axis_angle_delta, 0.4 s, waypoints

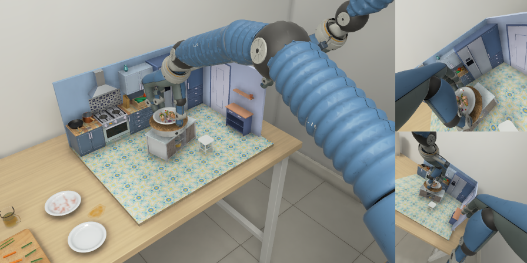R 675 -225 265, 0 0 -100, 100 0 0, 154, tips 26 -17 196, 37 167 199, 7 168 200, -22 168 194. L 968 53 157, 1 0 -100, -100 0 -1, 100, tips 27 -10 198, 41 -136 200, 11 -136 199, -19 -68 91. Camera 55 668 859, 63 -52 -58, -64 -77 -1

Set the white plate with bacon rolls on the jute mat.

right position: 0.0 0.0 0.0; rotation: -0.78 -0.61 0.16 0.1
left position: 0.0 0.0 0.5; rotation: -0.14 0.99 0.05 0.8; gripper: 11.0; thumb: 0.0 0.6 0.0; index: 0.0 -0.6 0.0; middle: 0.0 -0.6 0.0; ring: 0.0 0.0 0.0
